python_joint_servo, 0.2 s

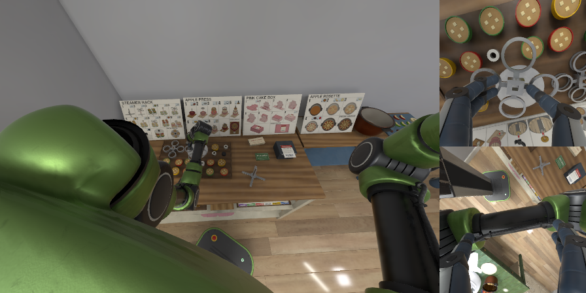R joints -4 76 129 -3 115 2, 274 -202 1500, 0 0 -100, 100 0 0, 126, tips 0 -75 146, 12 74 147, -12 74 147. L joints 24 10 94 -40 -94 -106, 473 473 910, 1 1 -100, -25 97 1, 46, tips 0 31 145, 12 -31 147, -12 -32 147. Torso joints 709. Base. Head 33 54. Camera 96 41 1706, 49 32 -81, 54 -84 0
right.servo_j([-0.070, 1.329, 2.255, -0.048, 2.002, 0.034])
right.gripper.move(0.126)
right.move_thumb(0.000, -0.075, 0.146)
right.move_index(0.012, 0.074, 0.147)
right.move_middle(-0.012, 0.074, 0.147)
left.servo_j([0.420, 0.177, 1.635, -0.692, -1.638, -1.849])
left.gripper.move(0.046)
left.move_thumb(0.000, 0.031, 0.145)
left.move_index(0.012, -0.031, 0.147)
left.move_middle(-0.012, -0.032, 0.147)
torso.move(0.709)
base.move(0.000, 0.000, 0.000)
head.move(0.576, 0.942)

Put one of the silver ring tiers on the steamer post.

right.servo_j([-0.069, 1.329, 2.255, -0.049, 2.003, 0.033])
left.servo_j([0.260, 0.135, 1.716, -0.691, -1.683, -1.871])
left.gripper.move(0.031)
left.move_thumb(0.000, 0.019, 0.143)
left.move_index(0.012, -0.021, 0.145)
left.move_middle(-0.012, -0.022, 0.145)
